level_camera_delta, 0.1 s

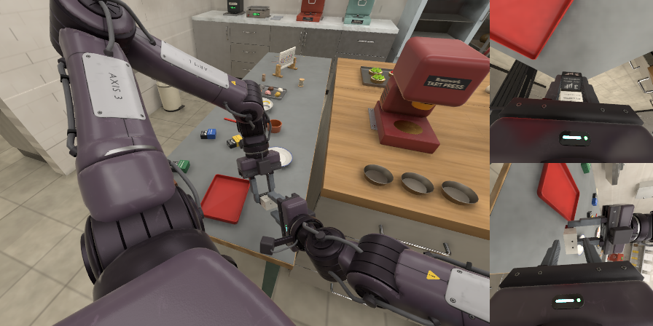R 76 450 323, -32 48 82, -18 -88 45, 45. L 55 473 371, 18 88 -45, 93 -1 35, 37. Camera 556, 0 68 73, 100 0 0

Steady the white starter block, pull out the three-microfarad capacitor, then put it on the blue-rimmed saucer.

R496506511 L500500500500500500484
